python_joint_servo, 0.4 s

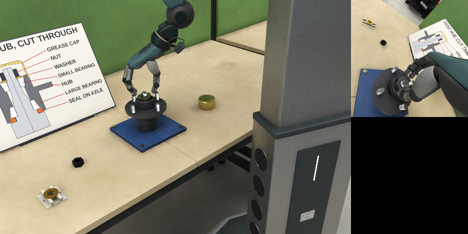R joints -73 70 125 -52 0, 158 377 141, 0 0 -100, 29 96 0, 41, tips 15 19 125, 24 75 126, 7 75 126. Torso joints 936. Base. Camera -788 578 599, 83 -26 -50, -32 -95 -5
arm.servo_j([-1.279, 1.222, 2.184, -0.913, -0.003])
arm.gripper.move(0.041)
arm.move_thumb(0.015, 0.019, 0.125)
arm.move_index(0.024, 0.075, 0.126)
arm.move_middle(0.007, 0.075, 0.126)
torso.move(0.936)
base.move(0.000, 0.000, 0.000)

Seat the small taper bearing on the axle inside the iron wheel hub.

arm.servo_j([-1.276, 1.228, 2.181, -0.917, -0.007])
arm.gripper.move(0.017)
arm.move_thumb(0.015, 0.031, 0.125)
arm.move_index(0.024, 0.062, 0.126)
arm.move_middle(0.007, 0.062, 0.126)
base.move(0.000, 0.000, 0.001)
